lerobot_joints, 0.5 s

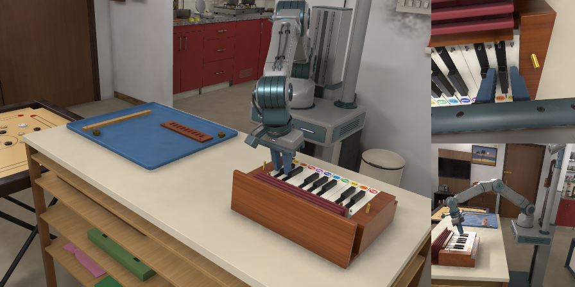R joints -23 56 5 62 5 80 26, 580 292 100, -34 1 -94, -2 -100 0, 20. Torso joints 522. Base. Camera 1388 765 551, -69 -60 -39, -67 74 4
{"j1.pos": -23.3, "j2.pos": 55.5, "j3.pos": 5.4, "j4.pos": 61.9, "j5.pos": 4.8, "j6.pos": 80.2, "j7.pos": 26.5, "grip.pos": 18, "t1.pos": 521.9, "forward.pos": 0.0, "left.pos": 0.0, "turn_left.pos": 0.0}

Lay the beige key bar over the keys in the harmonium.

{"j1.pos": -21.2, "j2.pos": 50.2, "j3.pos": 5.0, "j4.pos": 65.2, "j5.pos": 4.2, "j6.pos": 81.2, "j7.pos": 24.7, "grip.pos": 17, "t1.pos": 521.9, "forward.pos": 0.0, "left.pos": 0.0, "turn_left.pos": 0.0}
